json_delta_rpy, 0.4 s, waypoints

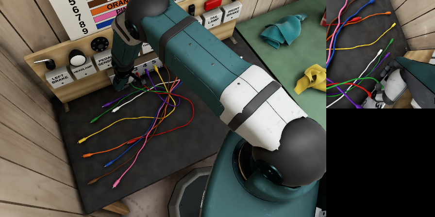R 563 -271 108, -12 -60 -79, 62 58 -53, 12, tips 18 28 106, 18 66 108, 6 43 76. Base. Camera 188 181 990, 21 -39 -90, -92 -39 -4

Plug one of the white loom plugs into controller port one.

{"arm": {"position": {"x": -124.0, "y": -100.4, "z": 4.4}, "rotation": {"roll": 1.3, "pitch": -9.1, "yaw": -27.1}, "thumb": {"thumb_x": -0.5, "thumb_y": -0.7, "thumb_z": -0.2}, "index": {"index_x": 0.0, "index_y": -0.4, "index_z": -0.1}, "middle": {"middle_x": 0.0, "middle_y": 0.0, "middle_z": -1.4}}, "base": {"forward": 0.2, "left": 0.0, "turn_left": 0.0}}
